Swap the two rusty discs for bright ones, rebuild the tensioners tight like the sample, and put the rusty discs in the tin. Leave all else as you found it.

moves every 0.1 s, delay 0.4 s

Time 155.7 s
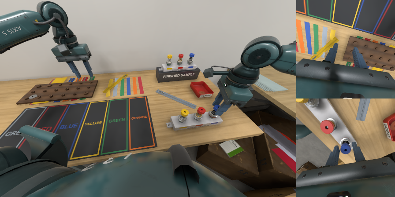C545 R569577310500600500527500596037e621524259 L428563350500600500401500483043e382524292 E515545

R500500500500488500500
R500500500500468500500
R500500500499453500500
R500500500499448500500
R500500500499448500500e500503501
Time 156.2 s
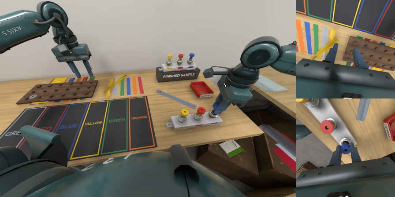C545 R569577310500600500525500597024e622524259 L428563350500600500401500483043e382524292 E515545

R500500501499448500500
R500500501498448500500
R500500501498448500500e499501502
R500500501499448500500
R500500501499448500500
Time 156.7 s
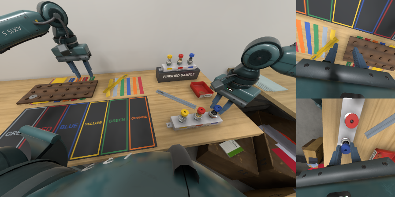C545 R569577310500600501441499581024e622526259 L428563350500600500401500483043e382524292 E515545

R499500502499447500500
R499500502499447500500
R499500502499448500500e499501502
R499500502499448500500
R498500502499448500500
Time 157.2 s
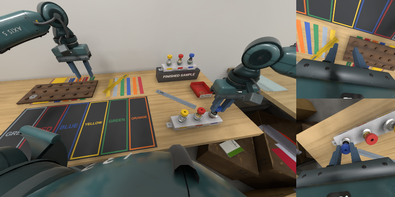C545 R569577310500600500400500496024e622528259 L428563350500600500401500483043e382524292 E515545

R498500501499448501500
R498500501499447501500e499502502
R498500501499447501500
R498500501499448501500
R498500501499448501500e499500501
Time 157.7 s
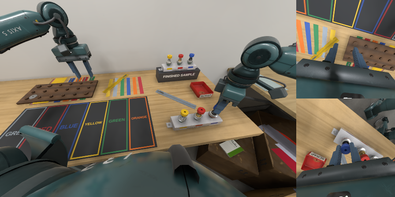C545 R569577310501600500448500415024e622530260 L428563350500600500401500483043e382524292 E515545

R498500500498447501500
R498500500498447501500
R498500500499448500500
R498500500499448500500
R498500500498448500500e499501502
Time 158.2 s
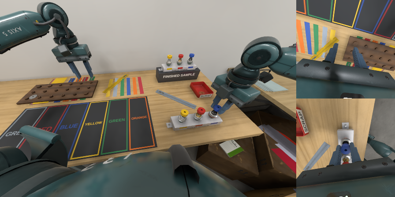C545 R569577310501600501533500406024e622531260 L428563350500600500401500483043e382524292 E515545

R498500500498447500500
R499500500499447500500
R499500500499448500500
R499500500499460500500e500498500
R499500500499480500500
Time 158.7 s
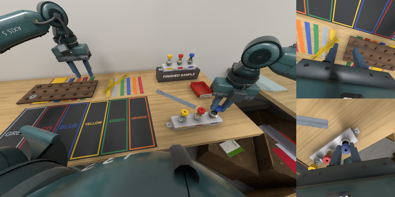C545 R569577311500600501597500475024e622533260 L428563350500600500401500483043e382524292 E515545

hold
hold
R500500500500500500513
hold
hold
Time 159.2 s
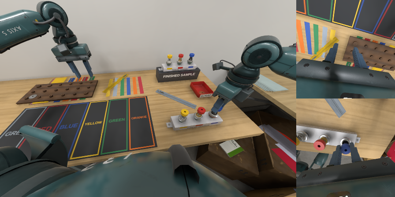C545 R569576311500600501587499549024e622533260 L428563350500600500401500483043e382524292 E515545

hold
R500500500500504500500
R500500500500522500500
R500500500500542500500
R500500500500551500500
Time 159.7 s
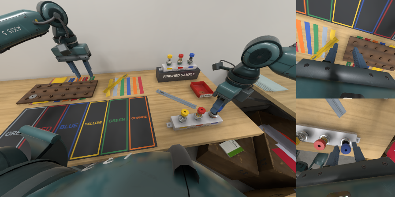C545 R569576311500600501587499549037e622533260 L428563350500600500401500483043e382524292 E515545

R500500500501552500500
R500500500501552499500e500496500
R500500500500552499500
R500500500500552500500
R500500499501552500500e500497499
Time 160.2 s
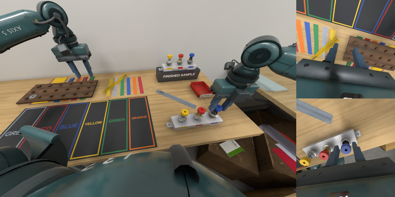C545 R569576310500600500600500500037e622533260 L428563350500600500401500483043e382524292 E515545

R500500500501552500500
R500500500501552500500
R500500500500552500500e499494500
R500500500500552499500
R500499500500552499500
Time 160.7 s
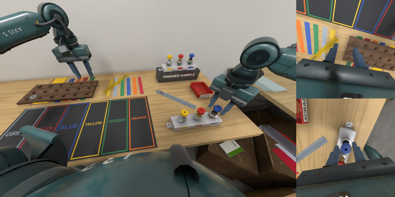C545 R569577310500600500547500412037e622532260 L428564350500600500401500483043e382524292 E515545

R500500500501553500500
R500500500501553500500
R500500500501552500500e500496499
R500500500501552500500
R500500500501552500500
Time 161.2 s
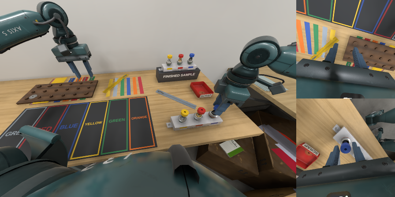C545 R569577310500600499462499407037e622530260 L428563350500600500401500483043e382524292 E515545

R500500499500552500500e500496499
R500500500500549500500
R500500500500530500500
R500500500500510500500
hold
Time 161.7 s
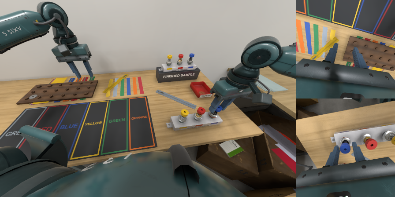C545 R569577310500600500400500490037e622529259 L428563350500600500401500483043e382524292 E515545

R500500500500500500463
hold
hold
hold
R499500500
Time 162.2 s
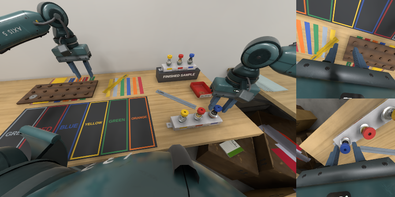C545 R569577310499600500404499527037e622528259 L428563350500600500401500483043e382524292 E515545

hold
R499500500500496500500
R499500500500478500500
R499500500500458500500e499500501
R499500500499449500500
R499500500499447500500
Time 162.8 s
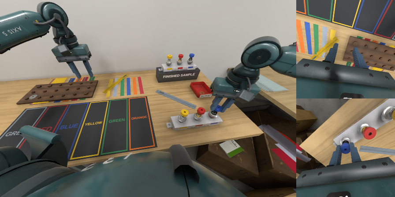C545 R569577310500600500404500526024e622528259 L428563350500600500401500483043e382524292 E515545

R499500500499446500500
R499500500499446500500
R499500500499447500500e499502502
R499499500498447500500
R499499500498446500500
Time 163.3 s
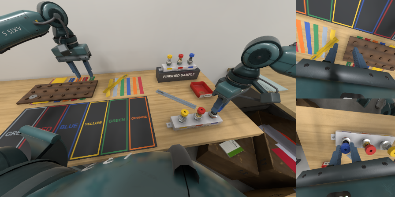C545 R569577310500600500414500449024e622529259 L428563350500600500401500483043e382524292 E515545

R499499500499446501500e500502500
R499499501499447501500
R499499501499447501500
R499499501499447501500e499500501
R499499501499447500500
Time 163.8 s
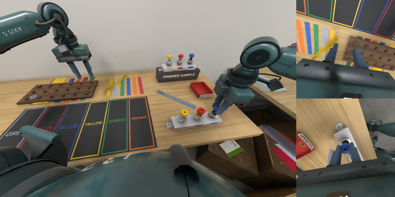C545 R569577310501600500497500400024e622531260 L428564350500600500401500483043e382524292 E515545

R499499501499447500500
R499499501499447500500
R499499501499447500500
R499499501499450500500e499501502
R499499501499469500500
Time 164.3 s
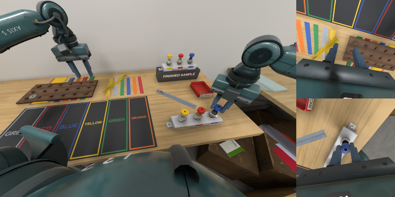C545 R569576310500600501582500443024e622531260 L428563350500600500402500483043e382524292 E515545

R499498501500489500500
hold
hold
hold
R499498501501523501500
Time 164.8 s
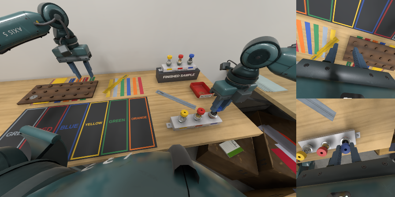C545 R569577310501600500599499517024e622534261 L428564350500600500401500483043e382524292 E515545

R499497501501545500500
R499498500501553500500e500495499
R500499500501554500500
R501500500501553500500
R500500500500553500500e500497500
R500500500500553500500
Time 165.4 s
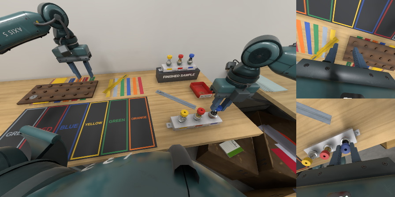C545 R569576310501600500599499486024e621533261 L428564350500600500401500483043e382524292 E515545

R500500500501553499500
R501500500501553499500e500496499
R500499500500553500500
R500499500500553500500
R500500500501553500500e500494498
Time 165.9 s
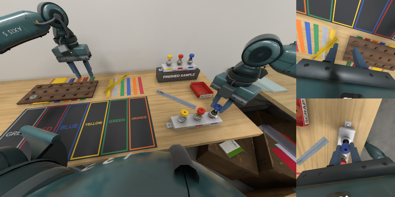C545 R569576310500600500541500409024e622531260 L428564350500600500401500483043e382524292 E515545

R500500500501553499500
R500500500501553500500
R500500500501553500500
R500500500500549500500
R500500500500530500500
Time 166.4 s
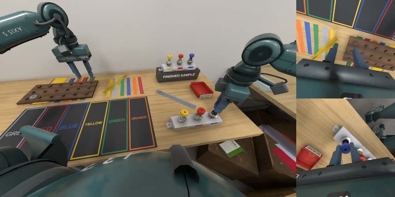C545 R569575310500600500446500416024e622529260 L428563350500600500401500483043e382524292 E515545

R500500500500511500500
hold
hold
R500495500e499494500
R500489501
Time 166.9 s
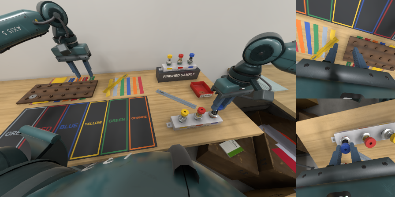C545 R569575310500600500401500486024e622528259 L428563350500600500401500483043e382524292 E515545

R501486504
R504487509
R508491518
R511497527
R514501534
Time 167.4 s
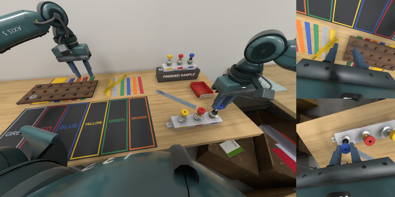C545 R569573311500600500401500488024e621526259 L428563350500600500401500483043e382524292 E515545

R515504538
R513510533
R510518526
R507528517e495509508
R504535510e499512503
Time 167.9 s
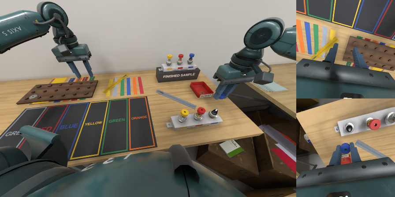C545 R574569322499600499401499487024e618525264 L428563350500600500401500483043e382524292 E515545

R502538504e501514501
R500537501
R500528500
R500519500
R500512500
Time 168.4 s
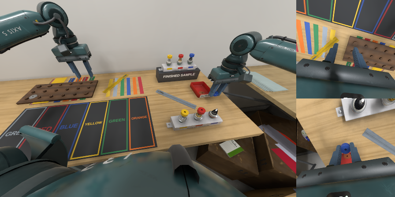C545 R579581334500600500401500487024e614530270 L428563350500600500401500483043e382524292 E515545

R500508500500500500516
hold
hold
R498502499
hold
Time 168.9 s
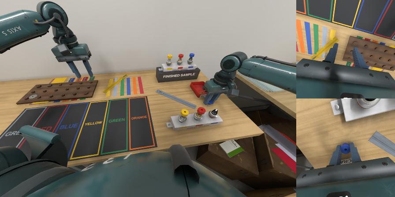C545 R579594335500600500401500488024e615536270 L428563350500600500401500483043e382524292 E515545

hold
R498497499
R498489499
R499475500
R499465500
R499460496
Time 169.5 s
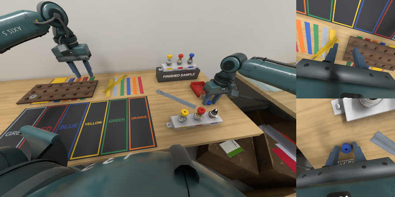C545 R580595335500600500401500488039e615536270 L428563350500600500401500483043e382524292 E515545

R497461490e502481495
R493469482500500501500e506484490
R489479474499500503500
R487489465499500504500
R485496460499500503500
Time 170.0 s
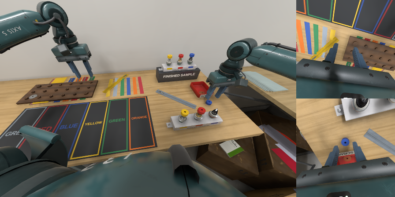C545 R579581334500600500401500487040e615531269 L428563350500600500401500483043e382524292 E515545

R486502464499500503500
R489508473499500503500
R493518483
R496525491e504507495
R499524497
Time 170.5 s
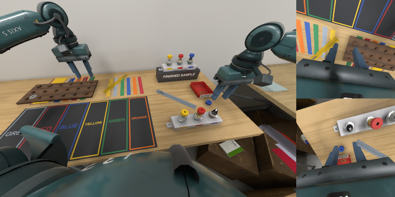C545 R573571318495600500401495487040e620527261 L428563350500600500401500483043e382524292 E515545

R500519499
R500513500
R500507500
R500503500
hold
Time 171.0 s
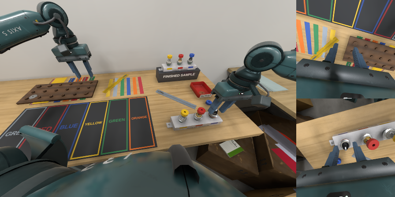C545 R569579310493600499401493488040e623530257 L428563350500600500401500483043e382524292 E515545

hold
R500500501
hold
hold
hold
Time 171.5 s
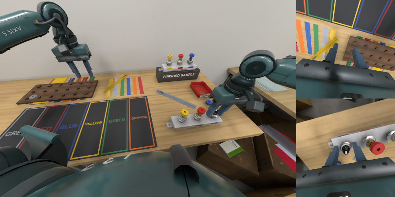C545 R569584310493600499401493488040e624532257 L428563350500600500401500483043e382524292 E515545

R500500500500500500460
hold
hold
hold
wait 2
R500497500
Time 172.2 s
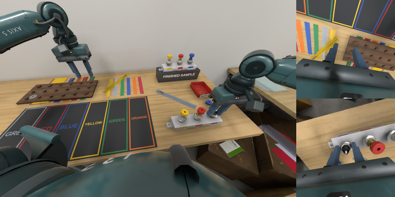C545 R569584310493600499401493487034e624532257 L428563350500600500401500483043e382524292 E515545

R500492500
R500485500
R500479500
R500478500
R500480500
R500486500
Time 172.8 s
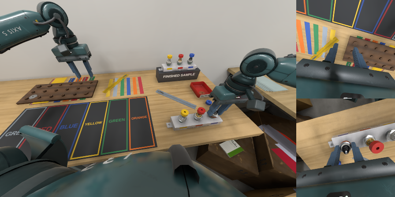C545 R569583310493600499401493487033e624532257 L428563350500600500401500483043e382524292 E515545

R500492500
R500496500
R500498500
R500499500
hold
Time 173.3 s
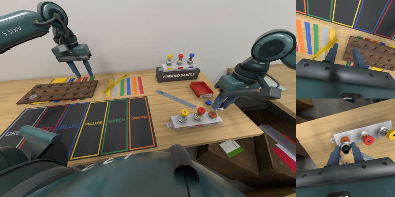C545 R569572310493600499401493487033e623528257 L428563350500600500401500483043e382524292 E515545

hold
R504500502
R508501504
R515501508
R522501512
R529502516
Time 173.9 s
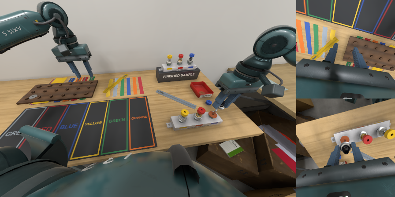C545 R569571310493600499401493487033e623528257 L428563350500600500401500483043e382524292 E515545

R533503519e502499496
R531504518
R526505515
R519511510
R513517507
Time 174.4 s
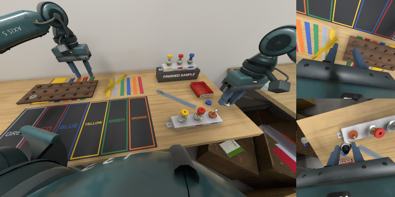C545 R579572315493600499401492487033e624529256 L428563350500600500401500483043e382524292 E515545

R507526504
R502532502
R500533500500500497500
R500529500501500495500
R499521500501500496500
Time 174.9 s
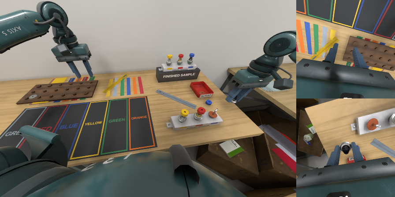C545 R591575322493600499401493487033e624530255 L428563350500600500401500483043e382524292 E515545

R500514500501500497500
R500509500
R500506500500500499510
R500503500
hold
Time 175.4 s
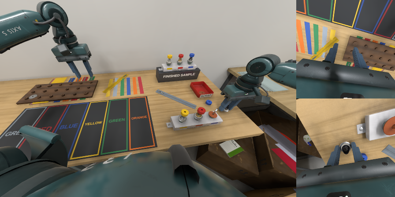C545 R592592323498600500401498487033e624536256 L428563350500600500401500483043e382524292 E515545

hold
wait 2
R499495500
R499487500
R499472500e499487501
R499462499e499482500
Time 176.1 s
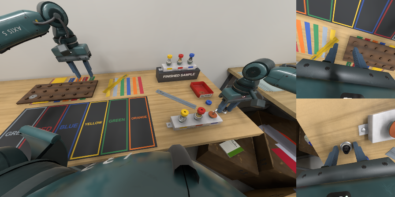C545 R593595323500600500401500488042e624537256 L428563350500600500401500483043e382524292 E515545

R495458497e499482499
R489461494e497484502
R480471489
R471481484
R464491480
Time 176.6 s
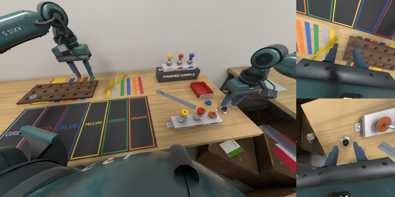C545 R592584323500600500401500487043e624533256 L428563350500600500401500483043e382524292 E515545

R462498479
R469506482
R479514488
R489525494
R496531498e501511501
